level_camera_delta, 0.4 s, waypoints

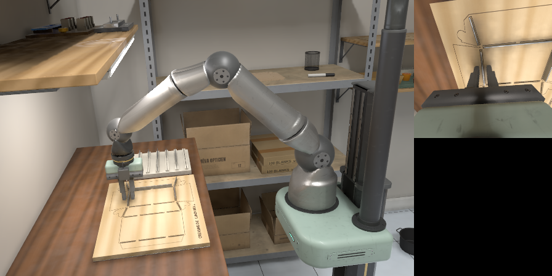R -283 586 1028, -1 100 0, 99 1 14, 16. Base. Camera 1515, -2 36 93, 100 5 0

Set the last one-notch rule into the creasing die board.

R500484500499500499499 B500500500
